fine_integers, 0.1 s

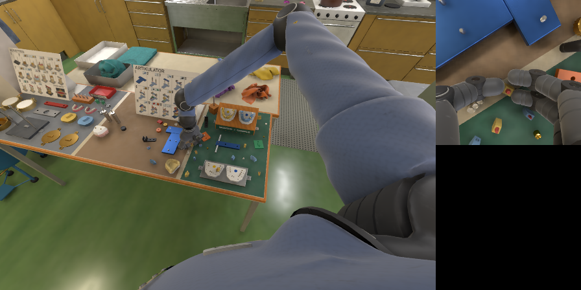R 767 -98 7, 23 0 -97, 36 -93 8, 6, tips 0 -17 159, 15 8 159, -15 15 161. Base. Head -20 52. Camera 129 -31 802, 58 -21 -79, -34 -94 0
76692,-9776,654,30262,5847,3460,616,0,-1701,15863,1517,834,15909,-1517,1495,16072,0,0,0,-3492,9065

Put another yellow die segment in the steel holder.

76669,-9814,1990,30259,5848,3457,0,0,-1478,15741,1517,803,15913,-1517,1165,15915,3,6,3,-3487,9065
